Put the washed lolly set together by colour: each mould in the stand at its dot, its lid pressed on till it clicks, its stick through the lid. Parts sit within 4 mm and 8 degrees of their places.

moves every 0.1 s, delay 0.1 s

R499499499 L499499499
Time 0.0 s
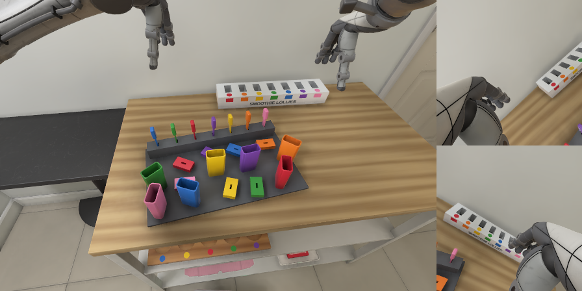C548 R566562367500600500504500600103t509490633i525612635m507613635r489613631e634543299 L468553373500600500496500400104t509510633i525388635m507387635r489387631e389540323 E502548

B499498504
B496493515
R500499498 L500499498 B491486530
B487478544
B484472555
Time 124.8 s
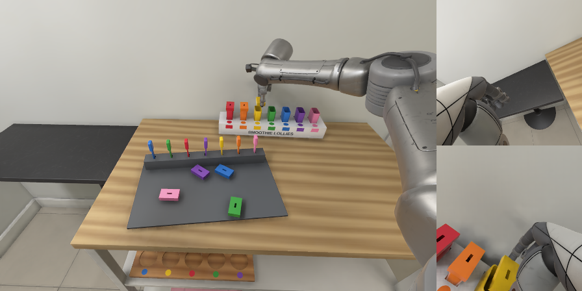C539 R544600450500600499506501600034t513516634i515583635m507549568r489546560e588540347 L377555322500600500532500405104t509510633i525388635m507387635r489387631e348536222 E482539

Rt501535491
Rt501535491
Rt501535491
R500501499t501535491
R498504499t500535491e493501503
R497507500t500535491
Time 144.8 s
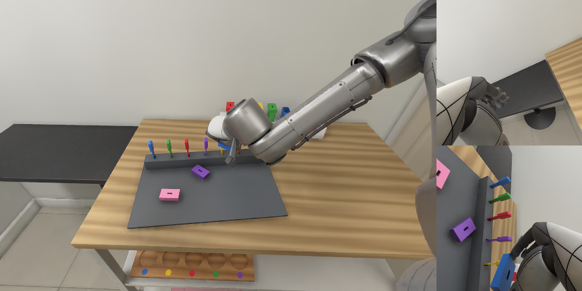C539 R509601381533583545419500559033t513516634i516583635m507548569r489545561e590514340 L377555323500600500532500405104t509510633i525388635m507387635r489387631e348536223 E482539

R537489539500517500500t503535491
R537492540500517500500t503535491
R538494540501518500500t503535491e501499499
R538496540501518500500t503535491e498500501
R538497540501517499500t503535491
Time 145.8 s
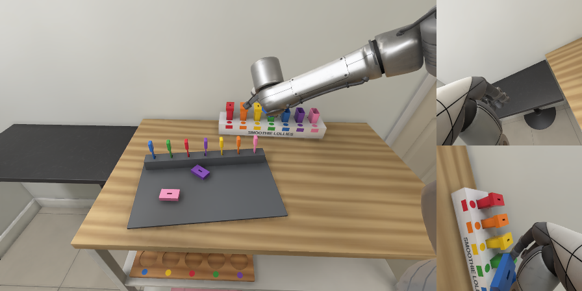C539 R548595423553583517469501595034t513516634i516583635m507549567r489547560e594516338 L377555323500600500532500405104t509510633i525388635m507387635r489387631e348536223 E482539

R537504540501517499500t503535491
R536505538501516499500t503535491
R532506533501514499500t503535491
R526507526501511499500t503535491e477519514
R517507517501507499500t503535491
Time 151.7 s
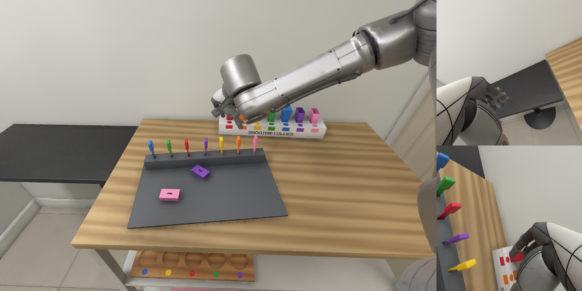C539 R508592395531592524440499580047t511507634i516595635m507547580r489543571e588512339 L377555323500600500532500405104t509510633i525388635m507387635r489387631e348536223 E482539

R460516465497486503500
R462523468497487503500
R470533474497490503500
R482542484498494502500
R493545492499497501500e488533513
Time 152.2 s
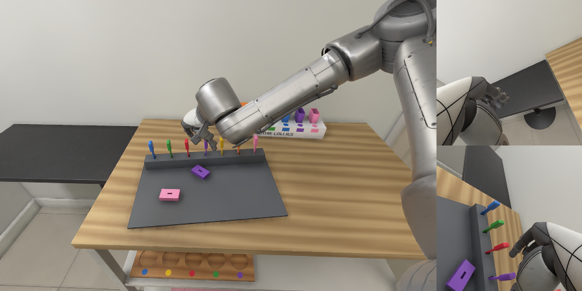C539 R487602378521595525423500564047t511507634i516595635m507547580r489543571e578518346 L377555323500600500532500405104t509510633i525388635m507387635r489387631e348536223 E482539

R499543497e491531510
R502534499
R502523499
R501511500
R501504499
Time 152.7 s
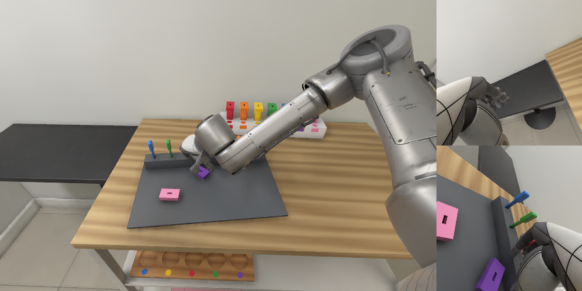C539 R485622376520595524422500562047t511507634i516595635m507547580r489543571e574532350 L377555323500600500532500405104t509510633i525388635m507387635r489387631e348536223 E482539

hold
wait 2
Rt500502500i500497500
Rt500507500i500492500m500500499r500500499
Rt500501500i500499500m500499500r500501500
Rt500503500i500497500
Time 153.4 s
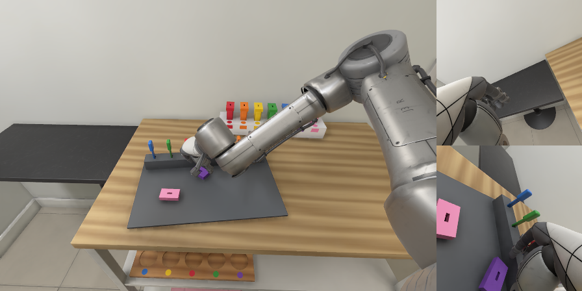C539 R485623376519595524422500562043t512509634i516591635m507547580r489543571e574533350 L377555323500600500532500405104t509510633i525388635m507387635r489387631e348536223 E482539

R501502499t500498500i500503500m500500501
R501507500t500499500
R501511500i500502500r500499500
R501513499
R501511499
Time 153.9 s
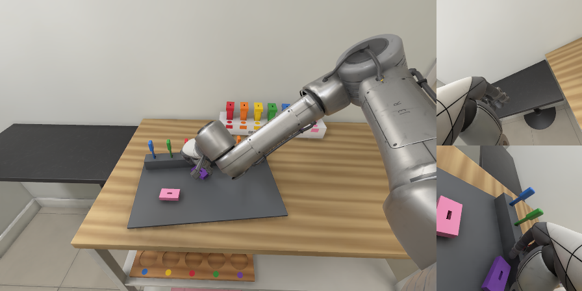C539 R485626376519595524422500562043t512510634i516592635m507547581r489544571e574536351 L377555323500600500532500405104t509510633i525388635m507387635r489387631e348536223 E482539

R501507500
R501504500
hold
hold
hold
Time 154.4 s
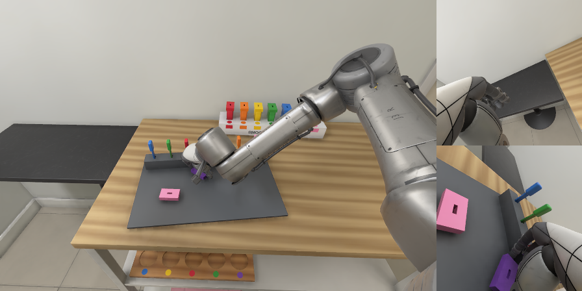C539 R484630376519595524422500562043t512510634i516592635m507547581r489543571e574539351 L377555323500600500532500405104t509510633i525388635m507387635r489387631e348536223 E482539

R501499499t500501500i500497500
Rt501505500i500493500
Rt501508500i500490500
Rt501509500i500489500
Rt499498500i500499500
Rt500510499i501488498m500500498r500501498
Rt501524496i503476495m500500496r500500497
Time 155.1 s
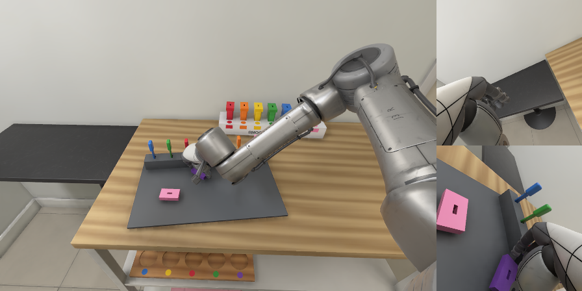C539 R484630376519595524422500562036t513514634i516585636m507547581r489543571e574539351 L377555323500600500532500405104t509510633i525388635m507387635r489387631e348536223 E482539

Rt503535492i504468491r500500497
R501495499t503534492m500500497r500500497
R501487499t503535491i504466490m500500497r500500497e500488499
R501474500t503534492i504465490m500500497r500500497e501478497
R501459499t503534492m500500497r500500497e503469494
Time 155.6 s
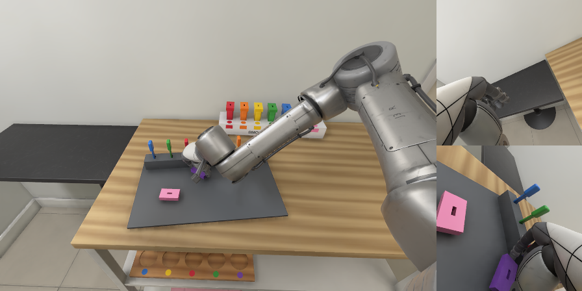C539 R484628376519595524422500562033t513516634i517583635m507547576r489544567e574537351 L377555323500600500532500405104t509510633i525388635m507387635r489387631e348536223 E482539

R501451499t502534492m500500497r500501497e504463491
R501451499t503535491m500500497r500501497e504463489
R506460503500501500500t503535491m500500497r500501497
R515469509500504500500t503535491m500500497
R527477517499507500500t503535491m500501497r500501498
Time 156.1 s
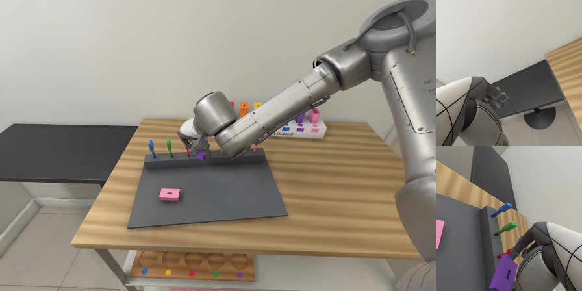C539 R485605377519595525422499562033t513516634i517583635m507547571r489545562e578520346 L377555323500600500532500405104t509510633i525388635m507387635r489387631e348536223 E482539

R538483525500510500500t503535491r499502499
R546487530500512500500t503535491m500501499e525491487
R548490532500513500500t503535491
R548492532500513499500t503535491
R548495532500513499500t503535491
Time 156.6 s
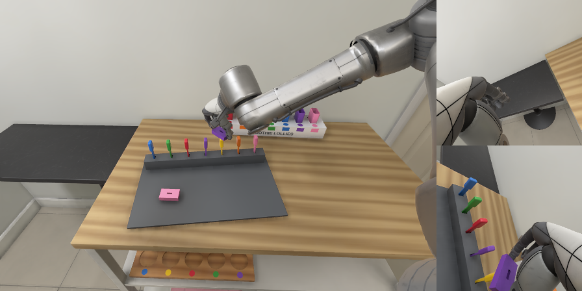C539 R505597390523595520435500576034t513516634i517583635m507548568r488547560e591514339 L377555323500600500532500405104t509510633i525388635m507387635r489387631e348536223 E482539

R548496532501513500500t503535491e517502492
R548497532501513500500t503535491e513501493
R548497532501512499500t503535491
R548498532500512499500t503535491
R548499532500513500500t503535491
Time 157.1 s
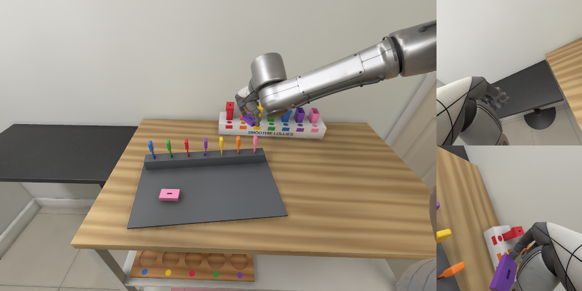C539 R530595408527595514454500589034t513516634i517583635m507549568r488547560e600515334 L377555323500600500532500405104t509510633i525388635m507387635r489387631e348536223 E482539

R548499532501513500500t503535491e504504499
R547499532501513499500t503535491e500503501
R547500531501513499500t503535491e498504503
R547501531501513500500t503535491
R547502532501513500500t503535491
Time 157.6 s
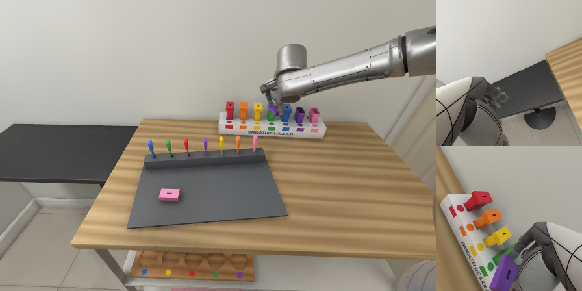C539 R556595425530595507477501597034t513516634i517583635m507549568r488547560e603517333 L377555323500600500532500405104t509510633i525388635m507387635r489387631e348536223 E482539

R547503532501512499500t503535491
R546504531501512499500t503535491e488512512
R541504528501511499500t504535491e485511513
R534505523501509499500t504535491
R525505517501507499500t504535491
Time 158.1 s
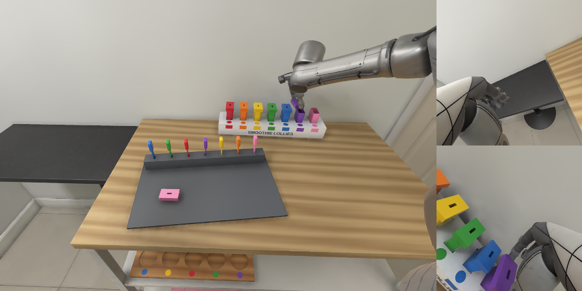C539 R580598442530595500499501600034t513516634i517583635m507549568r488547560e600522337 L377555323500600500532500405104t509510633i525388635m507387635r489387631e348536223 E482539

R515506510501504499500t504535491
R507504504501502500500t504535491
Rt504535491
Rt504535491
R499499499t504535491
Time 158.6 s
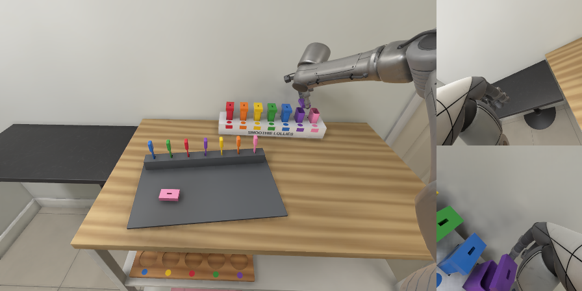C539 R588600447530595498506500600033t513516634i517583635m507549568r488547560e597527340 L377555322500600500532500405104t509510633i525388635m507387635r489387631e348536222 E482539

Rt504535491
R499501500500500499500t504535491
R498504500501502499500t504535491
R497507500t504535491
R497509499501502500500t504535491
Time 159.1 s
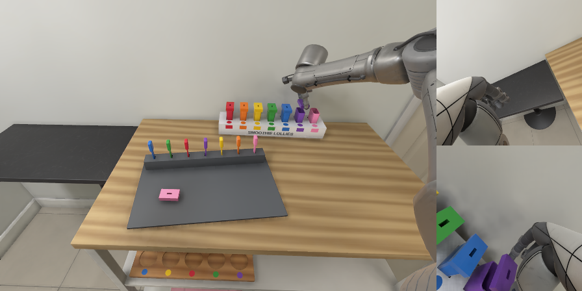C539 R587602448531595498508499600033t513516634i517583635m507549568r488547560e596527341 L377555323500600500532500405104t509510633i525388635m507387635r489387631e348536223 E482539

R499508499t504535491
R500506499t504535491
R500504499t504535491
R499504498t504535491
R500504498t504535491
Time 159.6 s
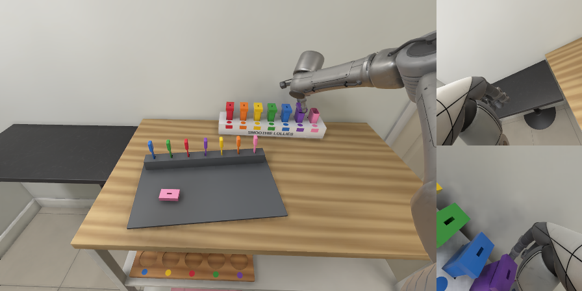C539 R587606448531595498509499600033t513516634i517583635m507549568r488547560e596529342 L377555322500600500532500405104t509510633i525388635m507387635r489387631e348536223 E482539

R500504499t504535491
R500504499t504535491
R500505498t504535491i503466490
R501506498t504535491
R501507499t505534491
